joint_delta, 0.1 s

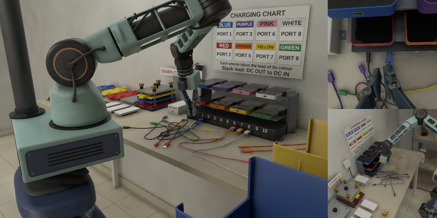R joints 21 68 69 104 -88 54 55, 552 256 64, 28 15 -95, 48 -88 0, 8. Torso joints 387. Base. Camera -117 -689 417, 47 84 -28, 87 -50 -3

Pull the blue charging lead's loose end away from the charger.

R552504510527516484389501 B500500500
